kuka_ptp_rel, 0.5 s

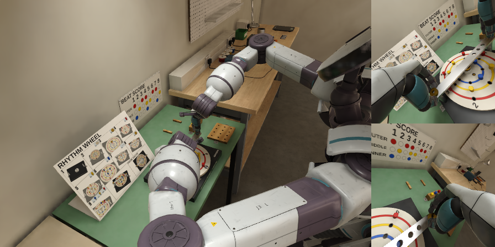R joints 125 36 -111 115 64 -101 138, 677 -149 142, 0 -1 -100, 51 -86 1, 14, tips 21 42 152, 34 73 153, 9 80 155. L joints 123 54 -110 122 50 -56 67, 677 147 134, 1 0 -100, -96 28 -1, 20, tips 19 -38 152, 34 -81 155, 8 -77 154. Torso joints 445. Base. Camera 246 748 923, 39 -70 -60, -89 -46 -4

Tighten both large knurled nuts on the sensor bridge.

R: PTP_REL {A1 -0.03, A2 -0.16, A3 0.00, A4 -0.14, A5 0.04, A6 -0.03, A7 0.00}
R: GRIP(38.0)
R: SET_thumb({thumb_x -0.2, thumb_y -11.2, thumb_z 1.7})
R: SET_index({index_x 0.2, index_y 13.8, index_z 1.6})
R: SET_middle({middle_x -0.1, middle_y 5.1, middle_z 0.0})
L: PTP_REL {A1 -0.04, A2 0.08, A3 -0.03, A4 -0.09, A5 0.05, A6 0.16, A7 -0.13}
L: GRIP(37.4)
L: SET_thumb({thumb_x 1.7, thumb_y 9.6, thumb_z 1.0})
L: SET_index({index_x -1.0, index_y -5.5, index_z -0.2})
L: SET_middle({middle_x 1.2, middle_y -10.8, middle_z 0.3})
